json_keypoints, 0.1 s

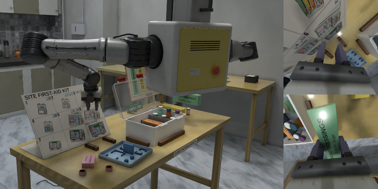R 377 -357 199, -1 4 -100, 35 -94 -4, 45. L 423 232 179, 28 -19 -94, -57 -82 0, 30. Base. Camera -896 827 588, 81 -54 -23, -55 -83 3
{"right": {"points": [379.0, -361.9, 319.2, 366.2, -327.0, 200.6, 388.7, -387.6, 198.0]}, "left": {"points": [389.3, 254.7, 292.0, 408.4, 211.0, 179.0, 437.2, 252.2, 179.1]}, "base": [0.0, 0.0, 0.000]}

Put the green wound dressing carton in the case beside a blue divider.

{"right": {"points": [366.9, -306.8, 319.2, 354.6, -273.7, 200.8, 374.8, -328.1, 197.8]}, "left": {"points": [389.5, 254.5, 292.2, 408.6, 210.8, 179.2, 437.4, 251.9, 179.4]}, "base": [0.1, 0.0, 0.000]}
